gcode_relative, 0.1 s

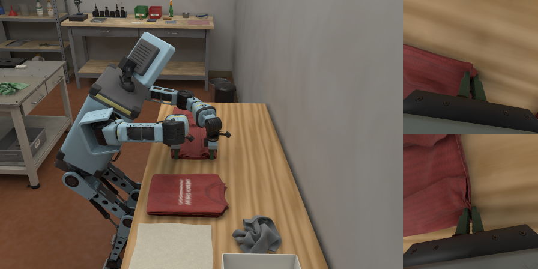R 370 -36 16, -1 11 -99, 4 -99 -11, 7. L 563 -29 16, 0 11 -99, 4 -99 -11, 6. Base. Camera 513 -1597 1041, 0 87 -49, 100 2 2

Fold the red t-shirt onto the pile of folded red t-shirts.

T1 G91 G1 X0.0 Y0.0 Z0.0 A0.0 B0.0 C0.0 S7.2
T2 G91 G1 X0.0 Y0.0 Z0.0 A0.0 B0.0 C0.0 S6.0
